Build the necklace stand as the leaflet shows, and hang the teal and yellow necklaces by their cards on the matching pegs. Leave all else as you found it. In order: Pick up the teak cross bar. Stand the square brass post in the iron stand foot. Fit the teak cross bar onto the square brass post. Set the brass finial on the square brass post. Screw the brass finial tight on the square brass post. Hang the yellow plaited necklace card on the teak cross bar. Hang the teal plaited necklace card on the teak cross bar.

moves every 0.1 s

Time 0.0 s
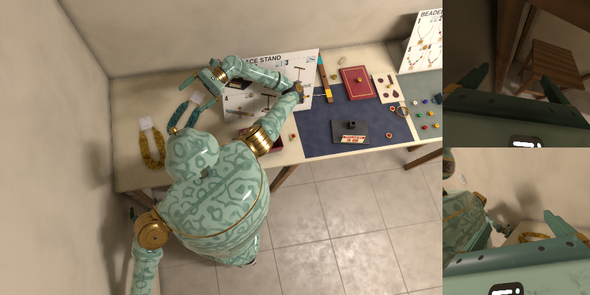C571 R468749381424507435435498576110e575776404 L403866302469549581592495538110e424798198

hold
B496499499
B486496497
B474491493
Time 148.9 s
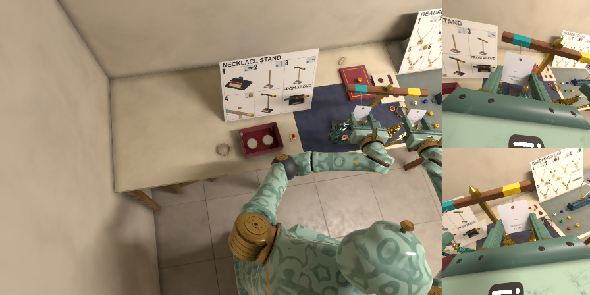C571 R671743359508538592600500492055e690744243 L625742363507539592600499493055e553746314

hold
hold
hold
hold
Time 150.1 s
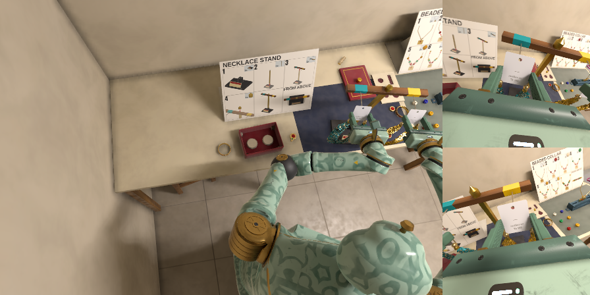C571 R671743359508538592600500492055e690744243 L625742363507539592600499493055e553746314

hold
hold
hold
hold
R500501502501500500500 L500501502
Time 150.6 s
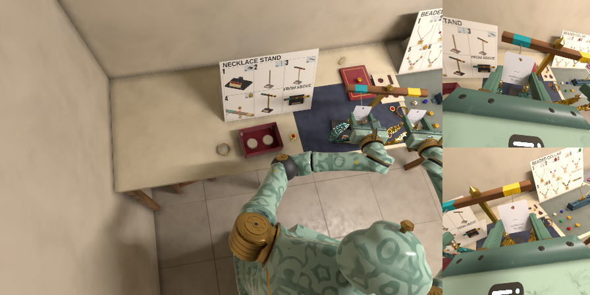C571 R671743359508538592600500492055e690744243 L625742363507539592600499493055e553746314

R500503504502500500500 L500502504501499500500
R500504505503500500500 L500503505502499499500
R500503506505500500500 L500502505503500499500
R500502507506501499500 L500502505504501500500
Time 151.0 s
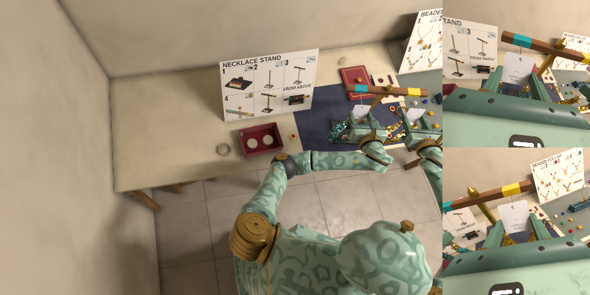C571 R672745361507535593600500492055e688746243 L625743365506538592600499494055e552745315

R501502508506501499500 L500502505505500500500
R502502510507500500500 L500502507506500499500
R501501512509500500500 L500501508506500500500
R500501512509500499500 L500500510507500500500
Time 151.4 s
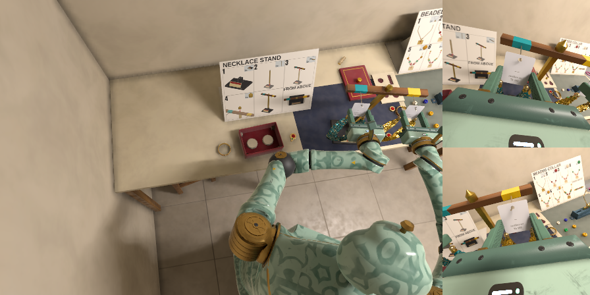C571 R672746366508524597600500492055e685750245 L625744368507529595600499493055e551744316

R500500511508500499500 L500500511507501499500
R501500506505500499500 L501500511507501499500
R500500502 L501500510507500500500
L500499506505500500500
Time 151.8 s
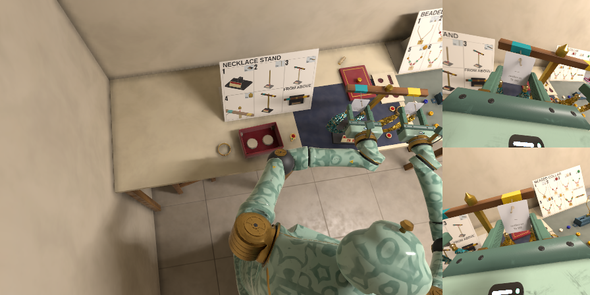C571 R672746370508516598600499492055e682752246 L626744373507519598600499493055e550743318

hold
hold
L500500499
hold
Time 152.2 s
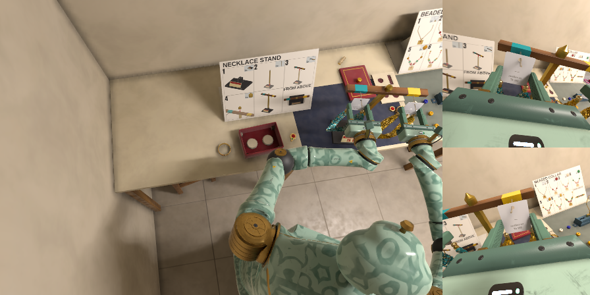C571 R672746369508516598600500492055e682752246 L625744374507517598600499493055e549742318

hold
hold
hold
hold
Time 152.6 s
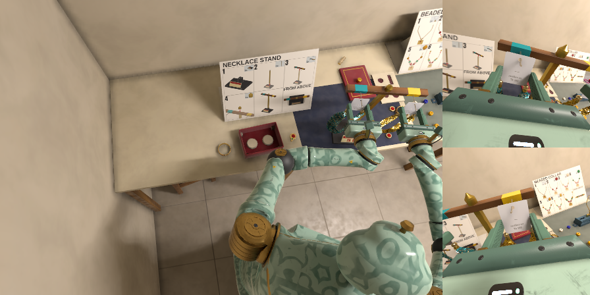C571 R672746369508516598600500492055e682752246 L625744374507517598600499493055e549743318

hold
hold
hold
hold
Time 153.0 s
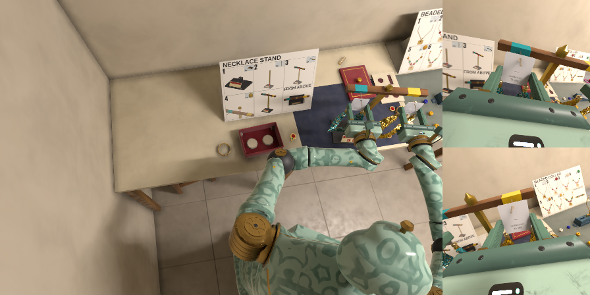C571 R672746369508516598600500492055e682752246 L625744373507517598600499493055e549743318

hold
hold
hold
hold
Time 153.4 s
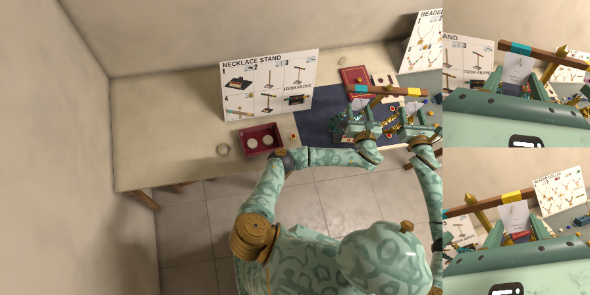C571 R672746369508516598600500492055e682752246 L626744373507517598600499493055e549743318

hold
hold
hold
hold
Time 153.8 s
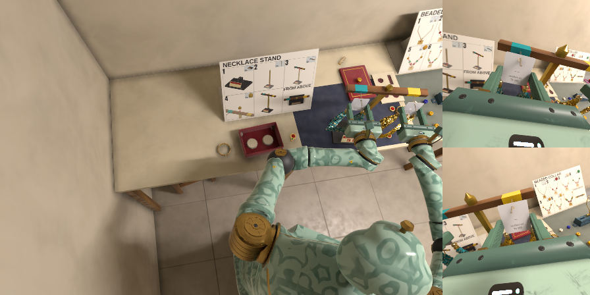C571 R672746369508516598600500492055e682752246 L625744373507517598600499493055e549743318

hold
hold
hold
hold
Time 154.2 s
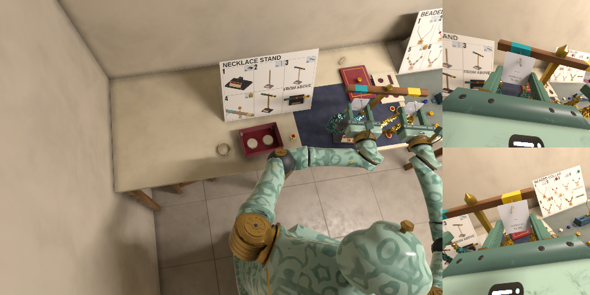C571 R672746369508516598600500492055e682752246 L625744373507517598600499493055e549743318

hold
R500500499500500500508 L500500499500500500508
hold
R499500500500500500525 L500500500500500500525
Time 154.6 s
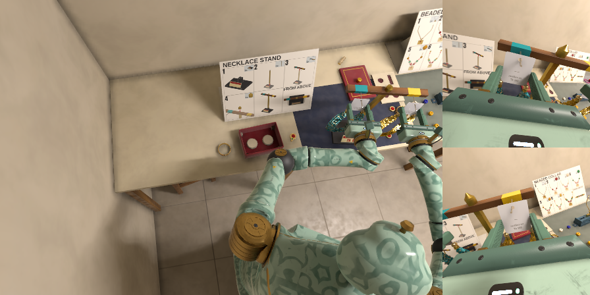C571 R672746369508516598600500492055e682752246 L626744373507517598600499493055e549743318

R499501500
L499500500
hold
hold
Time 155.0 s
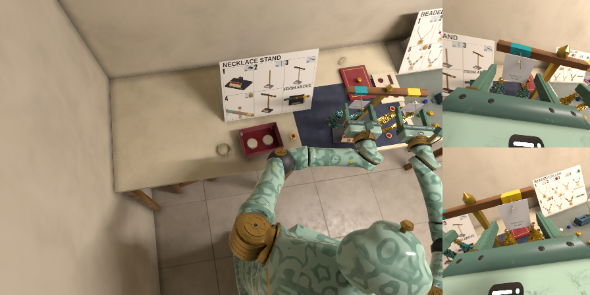C571 R672747369508516598600500492080e682753246 L625745374507517598600499493080e549743318

L500500499
R500499498 L500499497
R499497489 L499497488
R498495478 L498495479
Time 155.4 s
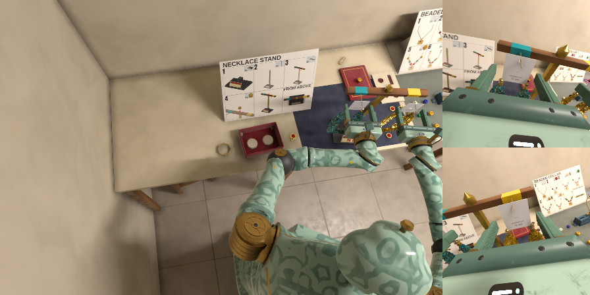C571 R672746368508516598600500492080e683753244 L625744372507517598600499493080e549744317

R498494471 L498494472
R498493468 L498493468e504512491
R498492466 L497492466e505513489
R499491465 L496491465e506515486
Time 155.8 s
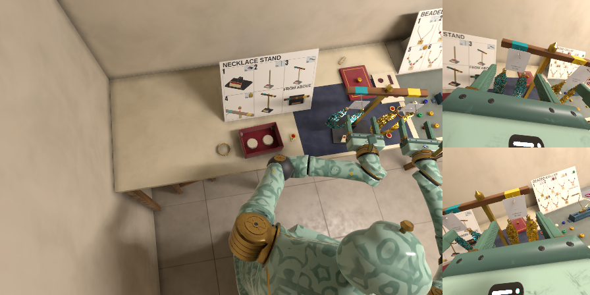C571 R671743354508516598600500492080e688754234 L624742358508518598600499492080e550749313

R502488462 L493487463e506516484
R504485462 L490485463e506517483
R505486468 L490486469e506514484
R504490477 L491489478e505510487
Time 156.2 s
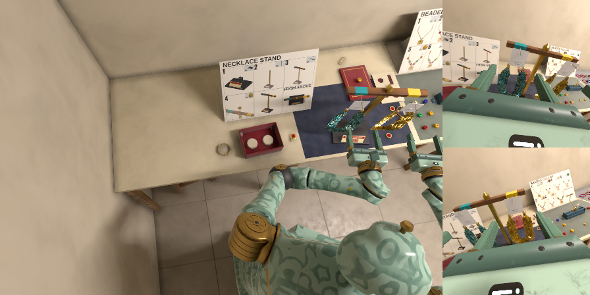C571 R672738339508516598600500492080e694751221 L621736343508518598600499492080e552756307

R502494489 L495493489e503505493
L498498496e502501497
hold
R500499500
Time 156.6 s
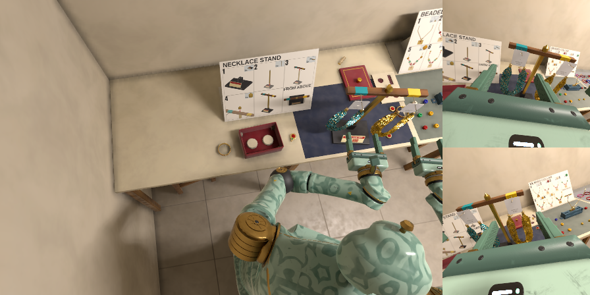C571 R673737336508516598600500492080e695750218 L619735341507517598600499493080e553757305

hold
hold
hold
hold
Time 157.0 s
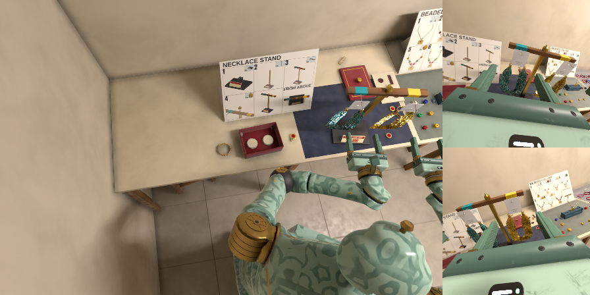C571 R673737336508516598600500492080e695750218 L619735341507517598600499493080e553757305

hold
hold
hold
hold
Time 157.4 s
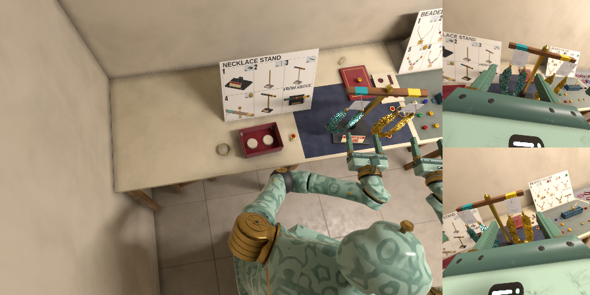C571 R673737336508516598600500492080e695750218 L619735341507517598600499493080e553757305

hold
hold
hold
hold
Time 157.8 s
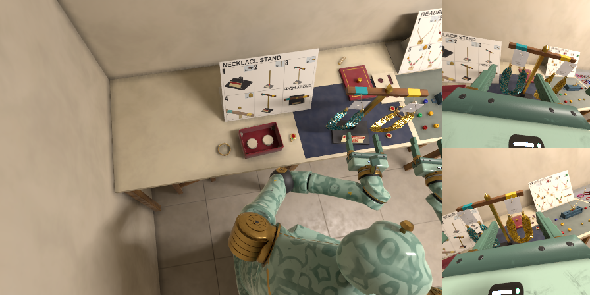C571 R673737336508516598600500492080e695750218 L619735341507517598600499493080e553757305

hold
hold
hold
hold
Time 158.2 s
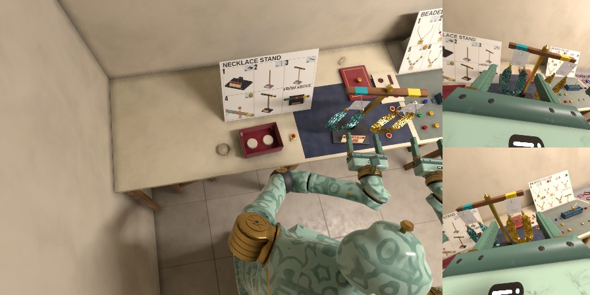C571 R673737336508516598600500492080e695750218 L619735341507517598600499493080e553757305

hold
hold
hold
hold
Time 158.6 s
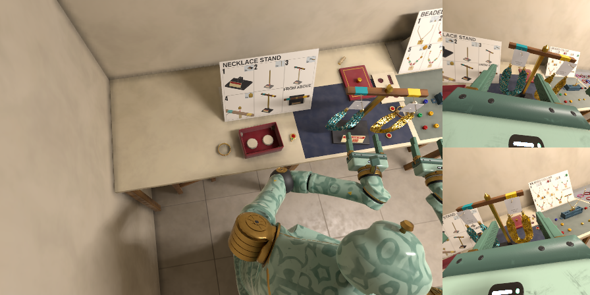C571 R673737336508516598600500492080e695750218 L619735341507517598600499493080e553757305

hold
hold
hold
hold
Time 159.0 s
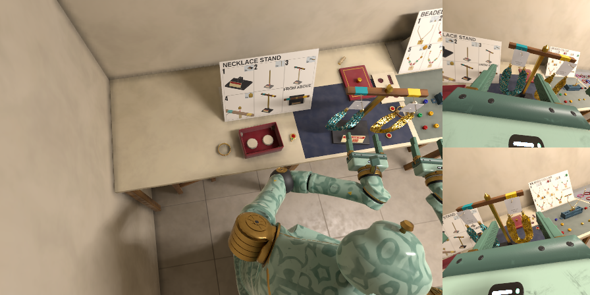C571 R673737336508516598600500492080e695750218 L619735341507517598600499493080e553757305

done
